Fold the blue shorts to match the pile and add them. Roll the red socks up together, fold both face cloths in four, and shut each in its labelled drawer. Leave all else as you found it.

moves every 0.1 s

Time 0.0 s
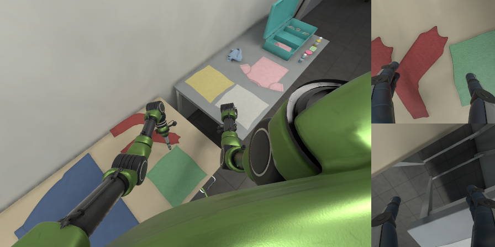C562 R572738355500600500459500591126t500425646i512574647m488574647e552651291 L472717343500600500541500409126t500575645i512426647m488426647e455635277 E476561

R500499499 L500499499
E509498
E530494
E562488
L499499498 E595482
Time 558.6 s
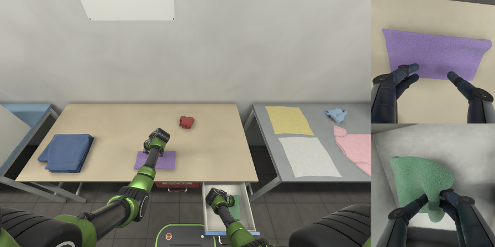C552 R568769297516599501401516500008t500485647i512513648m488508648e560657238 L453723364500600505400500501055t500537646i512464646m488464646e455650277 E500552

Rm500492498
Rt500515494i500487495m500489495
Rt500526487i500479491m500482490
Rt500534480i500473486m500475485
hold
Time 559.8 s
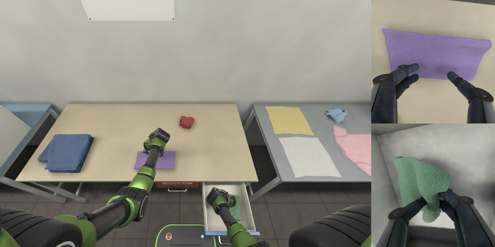C552 R569767297517599500401517500003t500487646i512509647m488506647e560657236 L453723364500600505400500501055t500537646i512464646m488464646e455650277 E500552

R507489499
R507489499
R507489499
R507488499500500499500
R508488499
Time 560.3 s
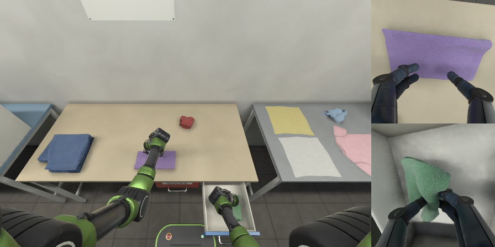C552 R572763297517599500401517500003t500487646i512509647m488506647e561657232 L453723364500600505400500501055t500537646i512464646m488464646e455650277 E500552

R509488499
R511488499
R511488499
R511487500
R510488499
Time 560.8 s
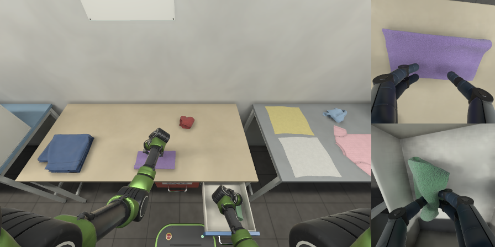C552 R576758297517598500402517500003t500487646i512509647m488506647e561656228 L453723364500600505400500501055t500537646i512464646m488464646e455650277 E500552

R507491499
hold
hold
hold
hold
R504494500
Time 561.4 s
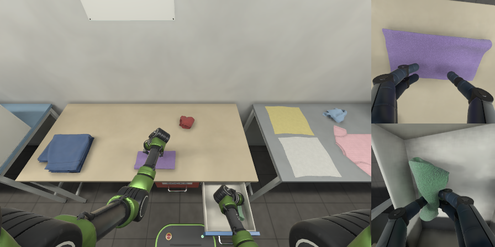C552 R578757297518598500402518500003t500487646i512509647m488506647e561656226 L453723364500600505400500501055t500537646i512464646m488464646e455650277 E500552

R507489500500500501500
R510485499499500502500
R511484499
R511483499500500502500
R511483500500500502500
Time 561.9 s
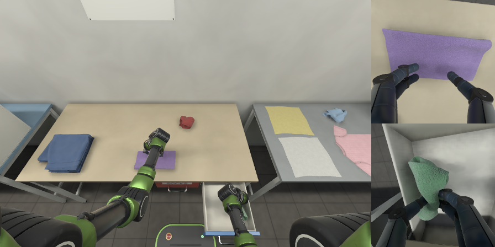C552 R582751297515599500401515500003t500487646i512509647m488506647e560655223 L453723364500600506400500501055t500537646i512464646m488464646e455650277 E500552

R511484499500500502500
R511485499500500502500
R511486499500500502500
R511486500500500503500
R511486499
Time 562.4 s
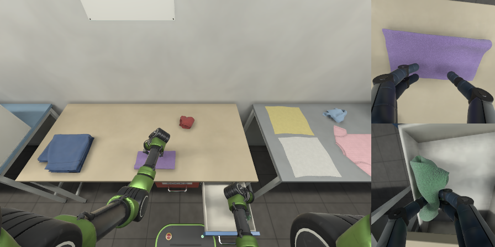C552 R586745297511599499401511500003t500487646i512509647m488506647e557654220 L453723364500600505400500501055t500537646i512464646m488464646e455650277 E500552

R510487499500500503500
R507490499
hold
hold
hold
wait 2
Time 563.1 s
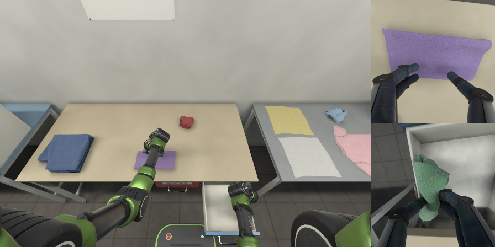C552 R588742297509600499400509500003t500487646i512509647m488506647e555654219 L453723364500600505400500501055t500537646i512464646m488464646e455650277 E500552

R496492499502500501500
R491484500504500503500
R487477500506500504500
R486475500507500504500
R486474499507500504500
